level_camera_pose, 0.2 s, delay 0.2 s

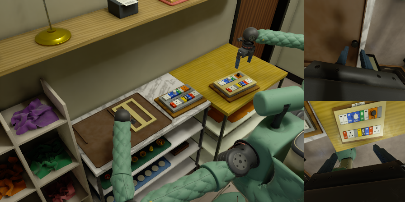R 592 1025 1515, 0 100 0, 81 0 58, 110. L -179 1228 1006, -12 99 -7, 51 0 -86, 35. Base. Camera 2130, 0 67 75, 100 0 0
R648756629500600500581500558110 L455807501488599493551500414035 B500500500

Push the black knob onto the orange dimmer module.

L456807502
